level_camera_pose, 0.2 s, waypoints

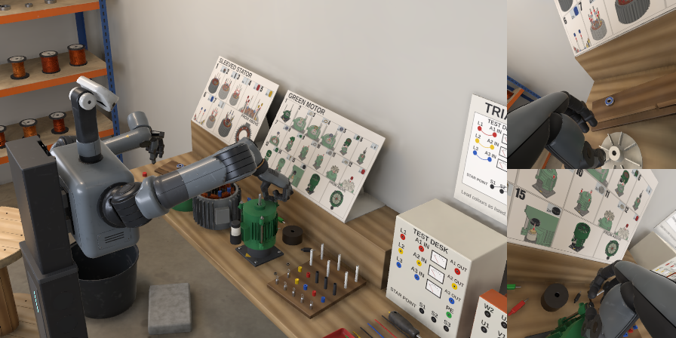R 81 1109 1801, 0 100 -1, 100 0 -5, 5, tips 18 31 108, 25 61 109, 6 44 75, -13 40 67. L -383 1173 2236, 0 100 0, -22 0 -98, 36, tips 17 -20 123, 26 -73 125, 6 -73 125, -13 -40 67. Base. Camera 1292, 0 48 88, 100 0 0
R520777700500600499600500495005t500500500i500500500m500500500r500500500 L404793809500600500478500402036t500500500i500500500m500500500r500500500 B500500500

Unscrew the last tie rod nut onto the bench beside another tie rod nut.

R519777700499600499559500419004t499500500 Li500501500
